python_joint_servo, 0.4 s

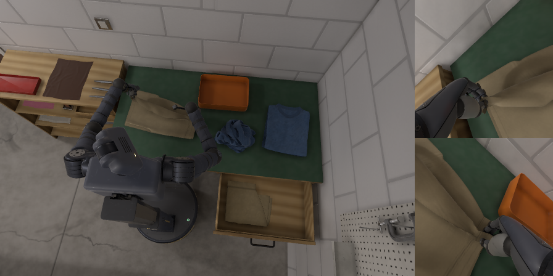R joints 26 26 -32 91 26 -87 34, 520 -203 856, -36 3 -93, 93 -8 -36, 0, tips 15 53 121, 20 68 125, 5 68 124, -13 63 121, -27 65 109. L joints 46 17 -35 58 31 -74 14, 650 202 875, -30 3 -95, -95 8 30, 0, tips 17 -53 121, 21 -66 125, 4 -62 125, -13 -61 121, -28 -63 109. Torso joints 800. Base. Camera -186 -345 2361, 36 2 -93, 6 -100 0
right.servo_j([0.456, 0.448, -0.564, 1.589, 0.452, -1.523, 0.592])
right.gripper.move(0.000)
right.move_thumb(0.015, 0.053, 0.121)
right.move_index(0.020, 0.068, 0.125)
right.move_middle(0.005, 0.068, 0.124)
right.move_ring(-0.013, 0.063, 0.121)
right.move_little(-0.027, 0.065, 0.109)
left.servo_j([0.806, 0.290, -0.610, 1.020, 0.533, -1.297, 0.247])
left.gripper.move(0.000)
left.move_thumb(0.017, -0.053, 0.121)
left.move_index(0.021, -0.066, 0.125)
left.move_middle(0.004, -0.062, 0.125)
left.move_ring(-0.013, -0.061, 0.121)
left.move_little(-0.028, -0.063, 0.109)
torso.move(0.800)
base.move(0.000, 0.000, 0.000)

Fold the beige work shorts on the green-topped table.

right.servo_j([0.487, 0.416, -0.570, 1.476, 0.471, -1.506, 0.560])
right.move_thumb(0.021, 0.085, 0.098)
right.move_index(0.020, 0.042, 0.116)
right.move_middle(0.005, 0.058, 0.121)
right.move_ring(-0.013, 0.064, 0.121)
left.servo_j([0.865, 0.211, -0.619, 0.764, 0.538, -1.183, 0.167])
left.move_thumb(0.021, -0.085, 0.098)
left.move_index(0.020, -0.043, 0.116)
left.move_middle(0.005, -0.052, 0.120)
left.move_little(-0.027, -0.063, 0.109)
